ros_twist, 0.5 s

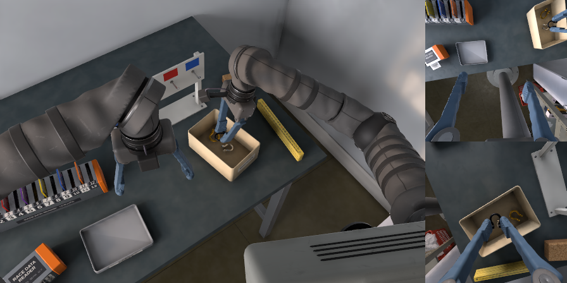R 549 -146 115, 2 22 -97, 100 -5 1, 19. L 405 94 310, 0 0 -100, -21 -98 0, 124. Camera 60 148 977, 47 -25 -85, -45 -89 1

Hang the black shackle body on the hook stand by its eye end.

right_twist: {linear: {x: 0.046, y: -0.003, z: 0.036}, angular: {x: 0.31, y: -0.09, z: -0.63}}
right_gripper: {position: 0.011}
left_twist: {linear: {x: 0.000, y: 0.000, z: 0.000}, angular: {x: 0.00, y: 0.00, z: 0.00}}
left_gripper: {position: 0.124}
